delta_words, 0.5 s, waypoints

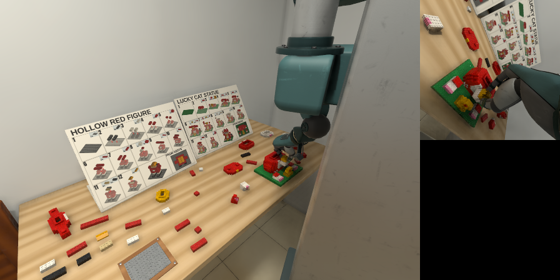R 289 447 679, 31 91 26, -64 0 77, 9, tips 15 30 124, 16 63 126, 7 45 63. Base. Camera 533, -1 47 88, 100 3 0

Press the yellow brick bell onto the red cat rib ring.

R down 13 away 1 tipaway 0 close 9t503526491i504475490m500500500 B500500500
